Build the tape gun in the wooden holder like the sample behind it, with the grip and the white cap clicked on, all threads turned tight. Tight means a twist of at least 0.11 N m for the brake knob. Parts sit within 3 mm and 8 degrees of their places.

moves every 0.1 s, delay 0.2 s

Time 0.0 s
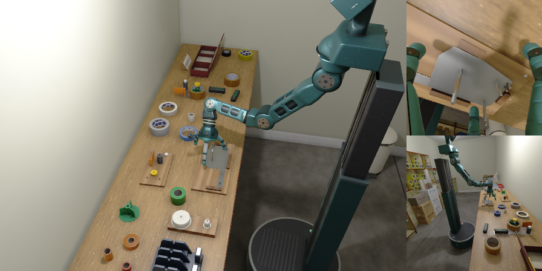C541 R508807571500600500522500598148t500416653i573542653m427542653e572745559

hold
R501491502t500506500i495497500m505497500
R502476504500501500500t500512500i490494500m510494500
R505467512501504502500t500511500i490494500m510494500
R510467523502507504500t500509500i491495500m509495500
R517475537505510510500t500506500i491495500m509495500
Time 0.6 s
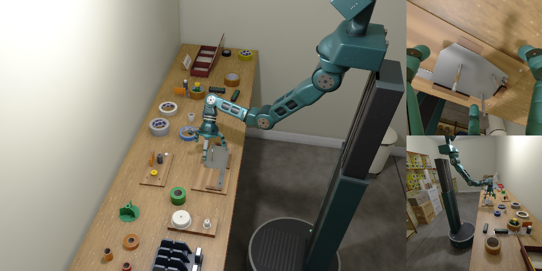C541 R509800572499600500523500597134t500424653i565538653m435538653e572745560

R523485550508513516500t500505500i491495500m509495500
R529494556509515518500t500505500i491495500m509495500
R530499558508516516500t500507500i491495500m509495500
R531501558506517510500t500508500i491495500m509495500
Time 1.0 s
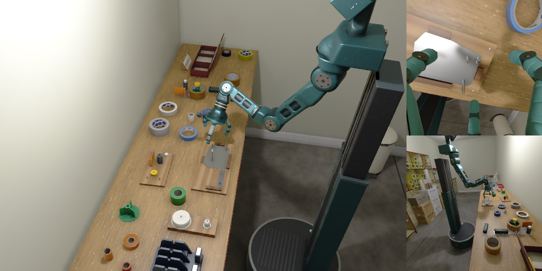C541 R518791593479597512542498591110t500433653i554531653m446531653e587752562

R531501558503517503500t500508500i490494500m510494500
R532501558501516499500t500508500i490494500m510494500
R533501558500516497500t500508500i490494500m510494500
R534502555500516497500t500508500i490494500m510494500
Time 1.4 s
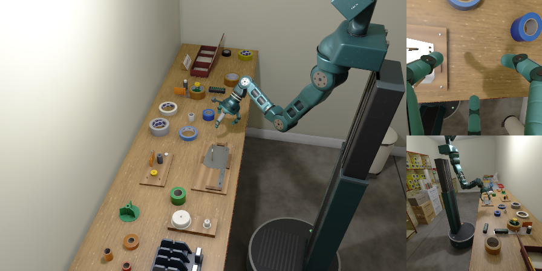C541 R532791619476594523563498577087t500443653i543525653m457525653e595753568

R535504552501515499500t500508500i489494500m511494500
R531506542501511501500t500511500i490494500m510494500
R523508530500508501500t500512500i495497500m505497500
R513507517500505501500t500512500i496498500m504498500
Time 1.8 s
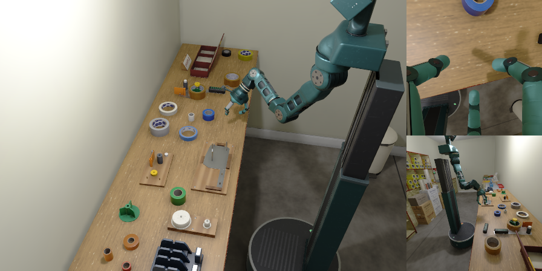C541 R547793641482595527578497563062t500454653i531518653m469518653e599749578

R505503507t500502499i497498499m503498499
Rt500511497i484491494m516491494
R499500499t500504500i499500500m501500500
hold
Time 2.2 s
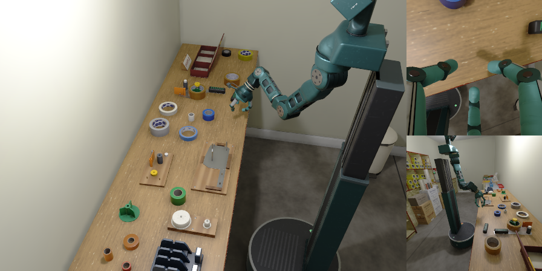C541 R550794646482595527581498559049t500463652i527515652m473515652e600748580

Rt500500501
Rt500501500 B500500501
B500500508
B500500521
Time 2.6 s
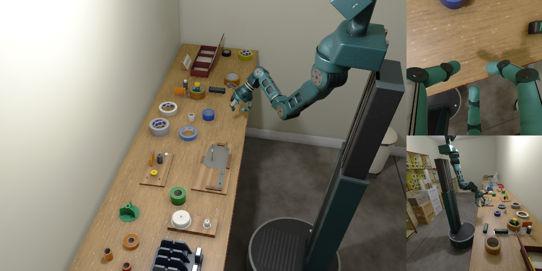C541 R550794646483594528581498559045t500468652i526515653m474515653e600748580

B500500535
R499500499 B500500548
B500500558
R499500499 B500500566
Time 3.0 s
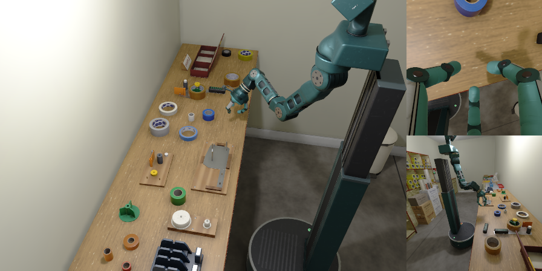C541 R542794639480594526576498565045t500469652i526515653m474515653e597748578

R499500499 B500500571
B500500575
B500500575
B500500573
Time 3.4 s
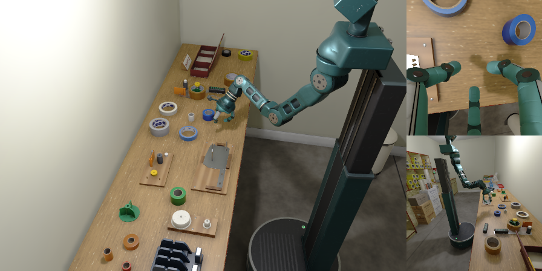C541 R522795617476594522561498579045t500469652i526515653m474515653e589748569

B500500568
B500500560
B500500550
B500500539
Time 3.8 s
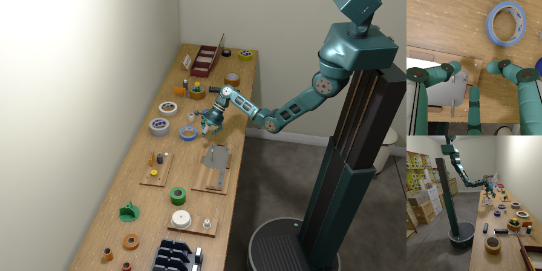C541 R506795590472594516543497590045t500469652i526515653m474515653e582748558

R501500501 B500500527
B500500513
R501500502 B505500503
B516500499
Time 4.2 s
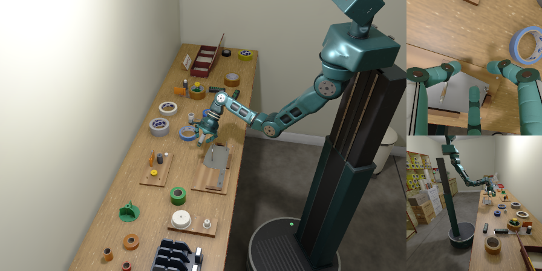C541 R500795576470594513533497594045t500469652i526515653m474515653e579748550

B530500499
B542500499
B552500499
B559500499
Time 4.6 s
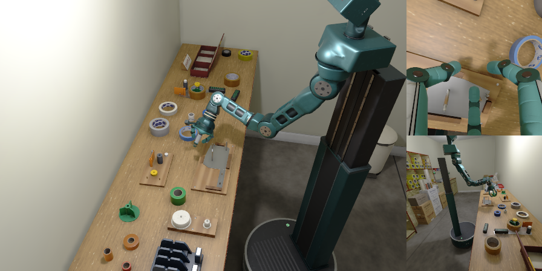C541 R491794574469594513533498594045t500469652i526515653m474515653e568748547

B561500499
R500499500 B560500498
B555500499
B547500499
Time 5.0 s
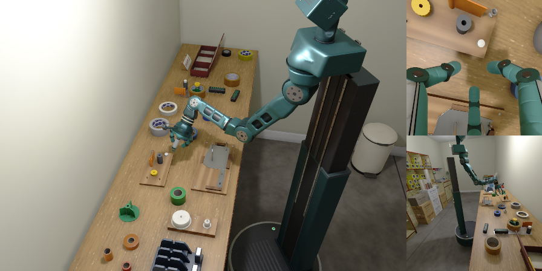C541 R464795566470595513534497594045t500469652i526515653m474515653e543748540

B536500499
B523500499
B510500500
hold
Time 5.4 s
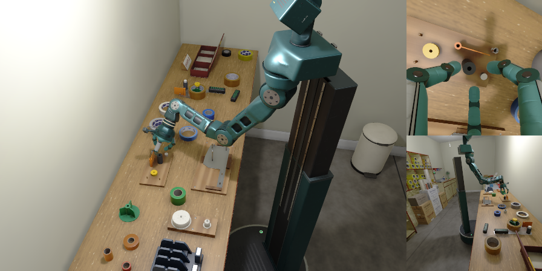C541 R449795562471595513534497594045t500469652i526515653m474515653e529748536

hold
hold
hold
hold
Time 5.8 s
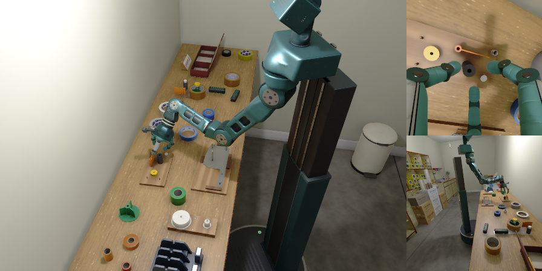C541 R449794562470594513534498594045t500469652i526515653m474515653e527748535

hold
hold
hold
hold
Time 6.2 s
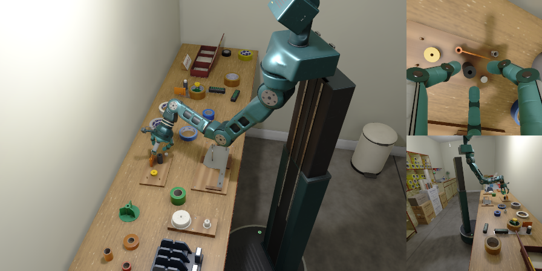C541 R448795562470595513534497594045t500469652i526515653m474515653e527748535

R500500500499504500500
R500500501498508501500
R501500502496511501500
R501500503496513502500
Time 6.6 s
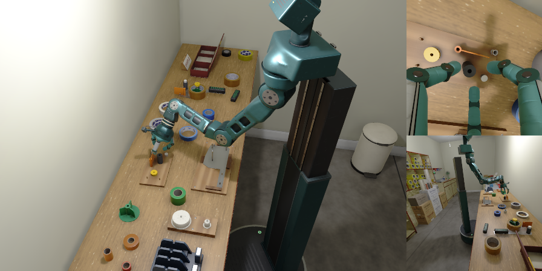C541 R449794562470595513538499593045t500469652i526515653m474515653e527748535

R501503502497511502500
R501506501498507501500
R501505501
R500502500500501500500
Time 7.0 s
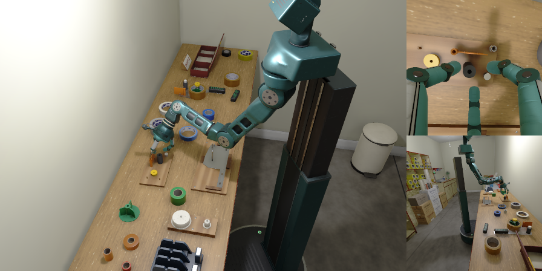C541 R449796563470595513553504585045t500469652i526515653m474515653e530750534

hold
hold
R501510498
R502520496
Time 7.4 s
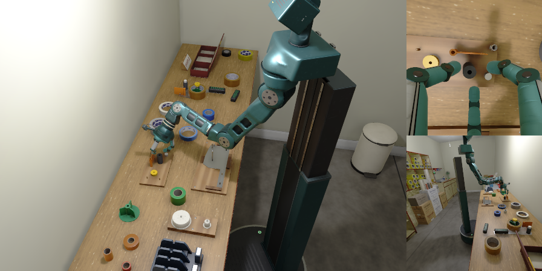C541 R449796563471595514554505584045t500469652i526515653m474515653e530750534

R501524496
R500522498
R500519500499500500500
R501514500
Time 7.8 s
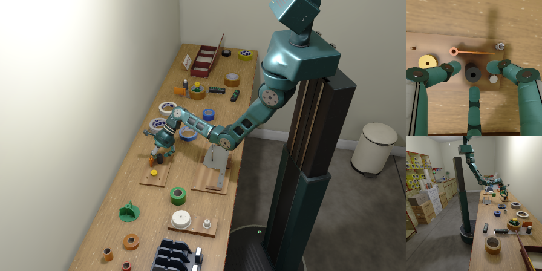C541 R450805562471595514554504584045t500469652i526515653m474515653e531751533

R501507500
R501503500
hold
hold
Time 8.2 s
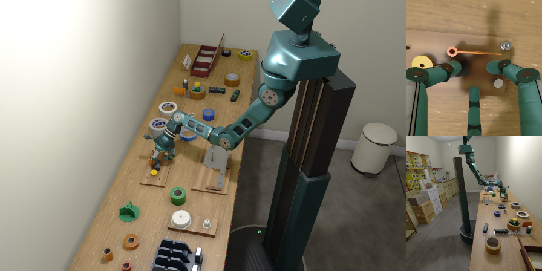C541 R450809562471595513554505584045t500469652i526515653m474515653e531751533

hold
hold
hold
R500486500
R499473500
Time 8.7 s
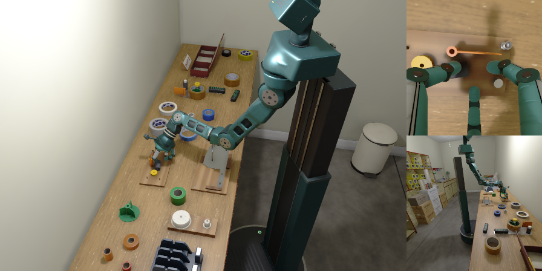C541 R450809562471595513554505584045t500469652i526515653m474515653e531751533

R500469500
R500473499
R500484500
R500495500
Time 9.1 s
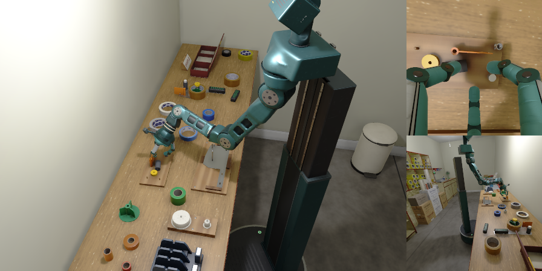C541 R450799562470595513554505584045t500469652i526515653m474515653e531751533

hold
hold
R499500494504495498500t500498500i502501500m498501500
R499500488508489496500
R498500483514486493500i502501500m498501500
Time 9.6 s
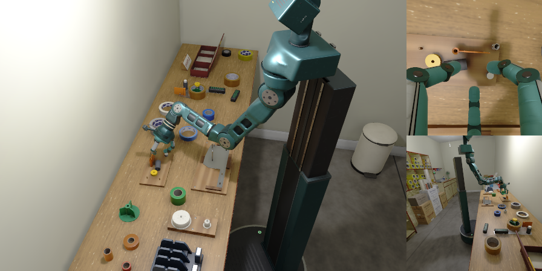C541 R450796562471595513554505584045t500469652i526515653m474515653e531751533

R497501480519484490500
R497501479521484487500
R497501480522486485500
R497504482522488484500
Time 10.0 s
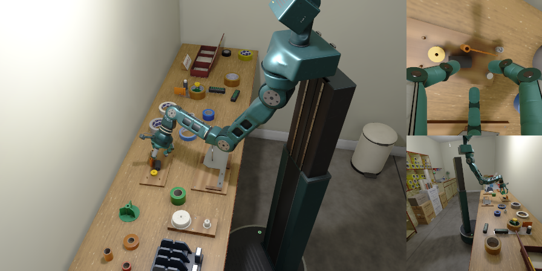C541 R449796556476594526535483592049t500467652i528516653m472516653e528751529

R497507484521490483500
R497513486518492485500
R498517488513493488500
R500520493507495492500
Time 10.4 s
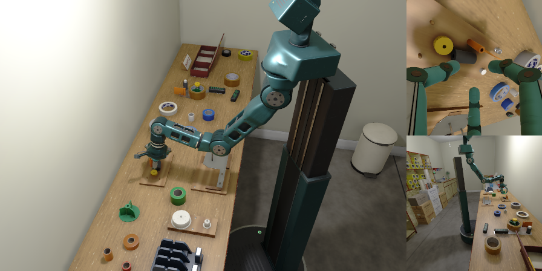C541 R448798549491585553510448585050t500467652i529517653m471516653e520748520

R500520496503497496500
R500513499
R500504500
hold
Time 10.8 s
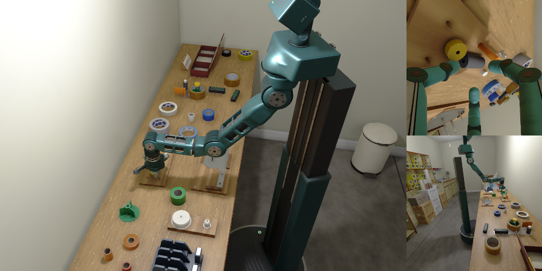C541 R448806545497578563496437577050t500467652i529517653m471516653e515745516

hold
hold
Rt500518501
Rt500515503
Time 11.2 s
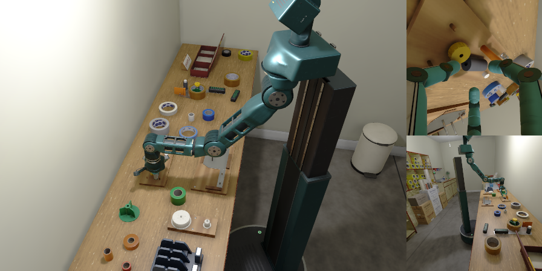C541 R448807545497578563496437578049t500467652i529517653m471516653e514745516

hold
hold
hold
hold
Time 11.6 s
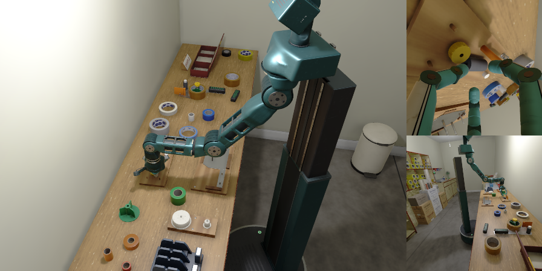C541 R448807546497578563496437578039t500482655i529517653m471516653e514745516

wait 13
R500508501499501500500
R500516503498501500500
R500518503498501500500
R499516502
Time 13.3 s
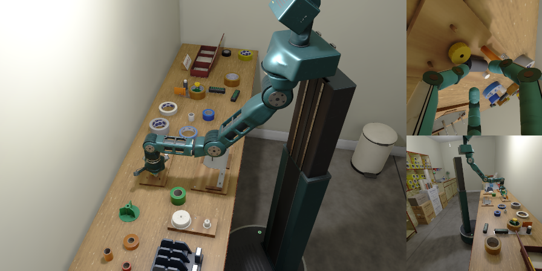C541 R448810546497578562497438578039t500482655i529517653m471516653e514744516

R500516500
R499514500
R499509500
hold
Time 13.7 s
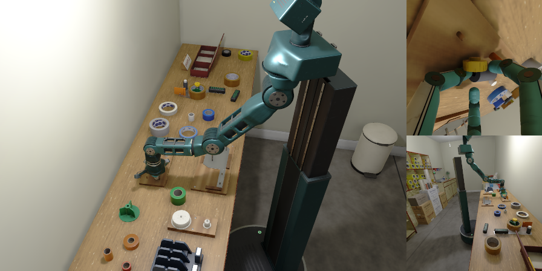C541 R448815546497579561497439579035t500489652i529517653m471517653e512743517

hold
hold
Ri495497501m505497501
hold
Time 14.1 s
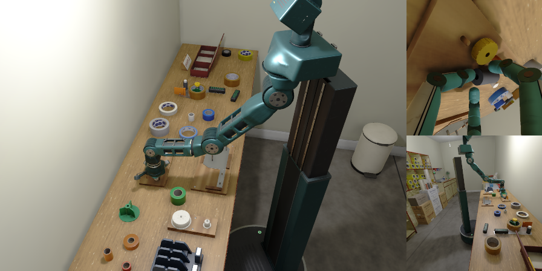C541 R448816546497579561497439579032t500493650i529517653m471517653e512742517

hold
Ri495497501m505497501
Ri495497501m505497501
hold
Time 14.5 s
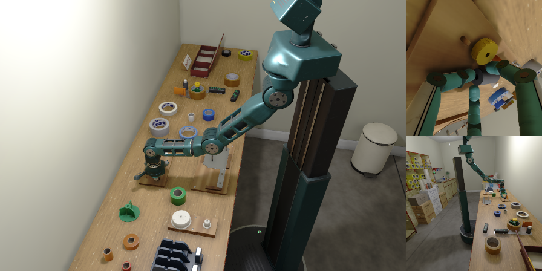C541 R448816546497579561497439579026t500493650i524514654m476514654e512742517

Ri495497500m505497500
Ri494496500m506496500
hold
Ri493496499m506496499
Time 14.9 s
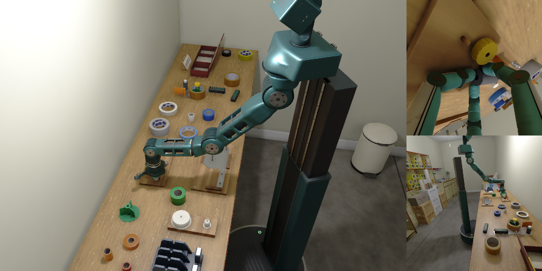C541 R448816546497579561497439579019t500493650i520512655m480512655e512742517

Ri492495498m508495498
hold
R500503502
R500495502
R500486501
R500480500
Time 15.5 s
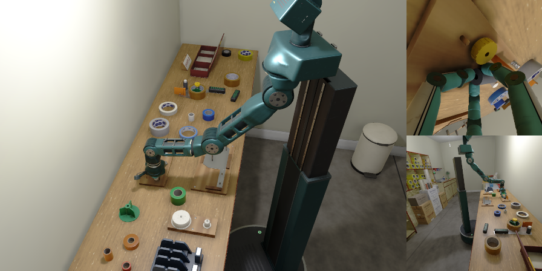C541 R448815546497579561497439579017t500492651i519511656m481511656e512743517

R500478500500501500500t500499501
R501486500
hold
R500500500
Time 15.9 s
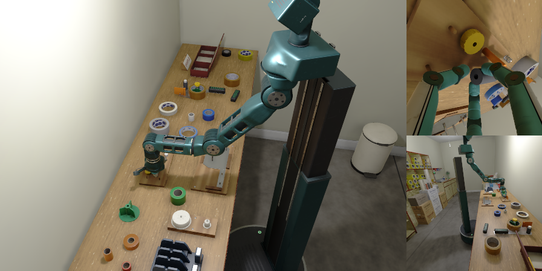C541 R448808547498579561498439579024t500482655i519511657m481511657e514744517

R499500500
hold
hold
R501488501498502503500
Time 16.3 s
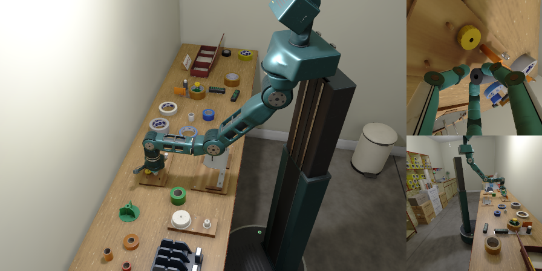C541 R448807547498579561498439579023t500483655i519511657m481511657e514744517

R501478503496505507500
R502479506490508512500
R504485508484509516500
R505490509479510518500
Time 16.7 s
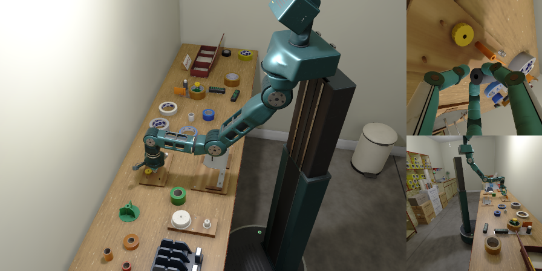C541 R448802547496581559504441581023t500483655i519511657m481511657e516746518

R504493510476510520500
R504495510475512520500
R504496510475515518500
R504498511476519515500
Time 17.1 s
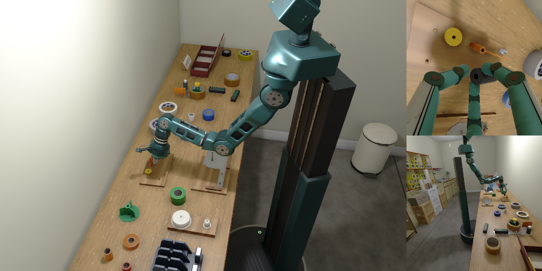C541 R449797550477592530531477592023t500483655i519511657m481511657e530752526

R504500512477521513500
R505501511475519514500
R505502510473515515500
R504503509471512515500
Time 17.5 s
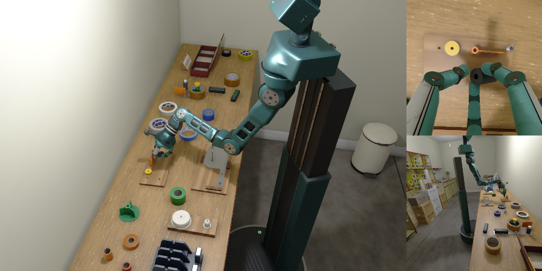C541 R450796554463592508554514583023t500483655i519511657m481511657e536755529

R504504508471509515500
R503504508471508514500
R502505507472507512500
R502507506479506507500
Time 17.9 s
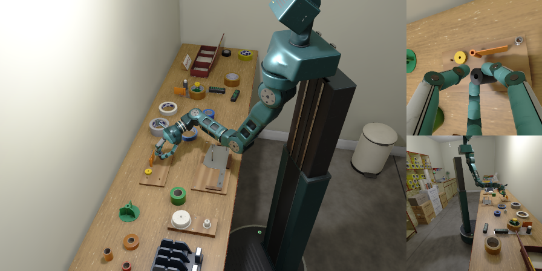C541 R452797557443579480560557556023t500483655i519511657m481511657e542755533

R502508505486506502500
R501505502493504500500
hold
R500500500500500500500
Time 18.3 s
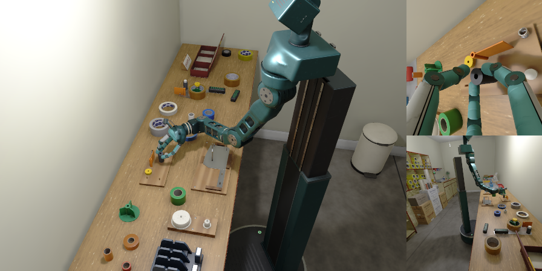C541 R452800560432563463556578527023t500483655i519511657m481511657e542753539

hold
R500500500
R500501500
R501507499501500502500
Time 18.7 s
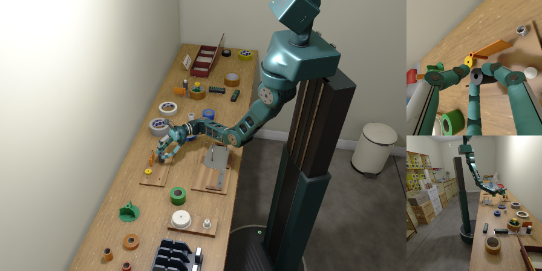C541 R452800560431562462557578525023t500483655i519511657m481511657e542753539

R501511499501500503500
R501511500
R500509500
R500505500
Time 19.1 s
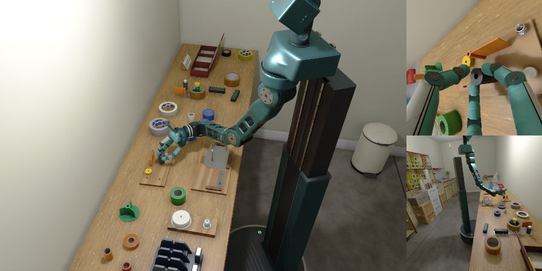C541 R453803560429560463555580526023t500483655i519511657m481511657e540752541

hold
hold
hold
Ri505503500m495503500
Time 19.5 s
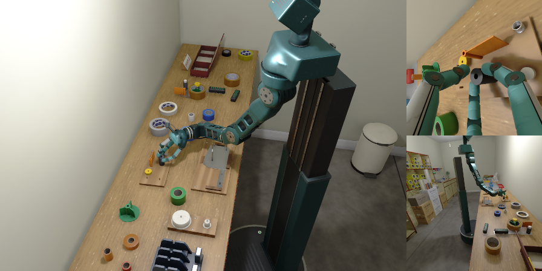C541 R453805560429560463555580526023t500483655i519511657m481511657e540752541

Ri505503499m495503499
hold
Ri505503499m495503499
Ri505503499m495503499
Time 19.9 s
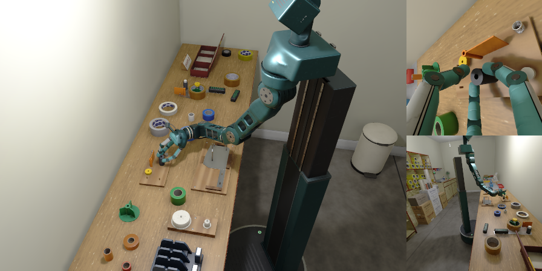C541 R453805560429560463555580526027t500483655i521512656m479512656e540752541

hold
Ri505503499m495503499
Ri505503499m495503499
Ri505503498m495503498
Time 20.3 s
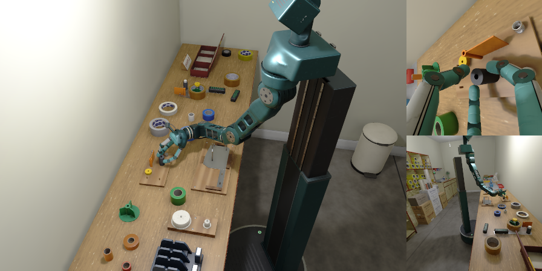C541 R453805560429560463555580526035t500483655i526515655m474515655e540752541

hold
hold
hold
R505493502
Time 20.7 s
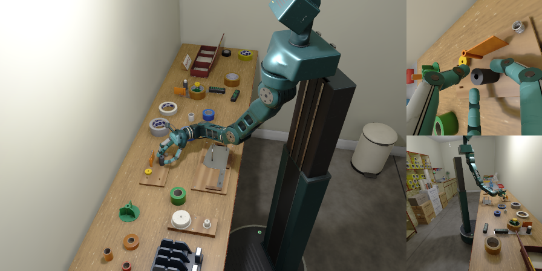C541 R453805560429560463555580526043t500483655i531518653m469518653e540752541

R510486505
R513482506
R513481507
R512483506
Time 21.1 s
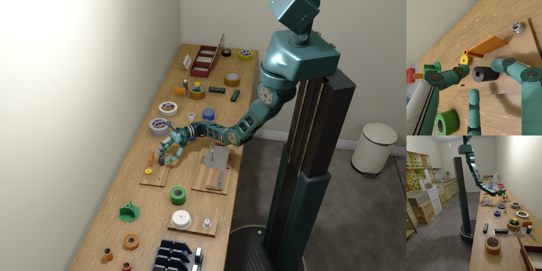C541 R455801561429561463555580526044t500483655i532519653m468519653e544754539

R510486506
R506492503
hold
R500499500
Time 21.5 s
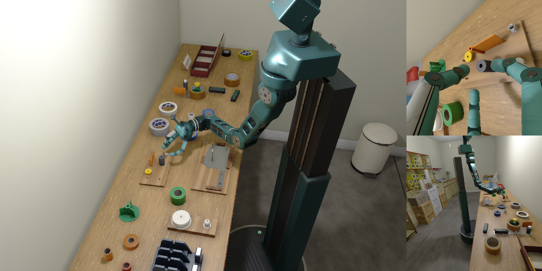C541 R460795563429561463555580526044t500483655i532519653m468519653e547755537

hold
Rt500492498i490494500m510494500
Rt500486497i495497500m505497500
hold
hold
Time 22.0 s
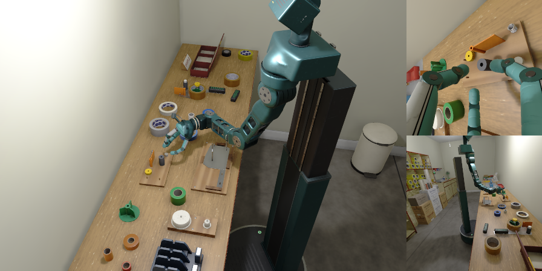C541 R460794564429560463555580526041t500479654i529516653m472516653e547755537

hold
Rt500499500
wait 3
R500500500500499501500
hold
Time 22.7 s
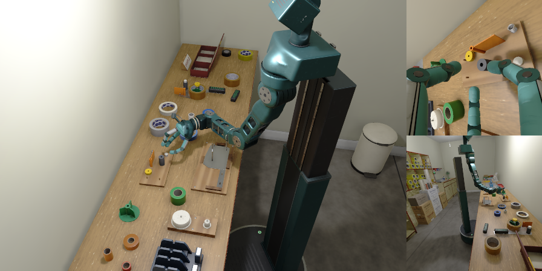C541 R460794564429560463555580526046t500469653i527516653m473516653e547755537

R500500500500500500500
hold
hold
hold
R496500497506499497500
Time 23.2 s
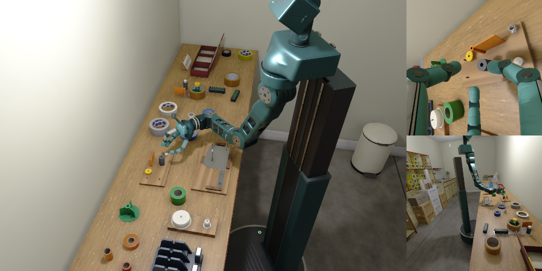C541 R460794564429560463554580526046t500469653i527516653m473516653e547755538

R492499495512499493500
R491499494517499488500
R491499493520500485500
R491498493522500483500
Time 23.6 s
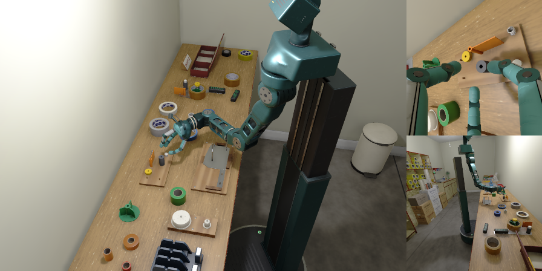C541 R458794563434569469559572536046t500469653i527516653m473516653e547756536

R491498494522500481500
R491499495522500482500
R491500495520500484500
R492504495514499488500
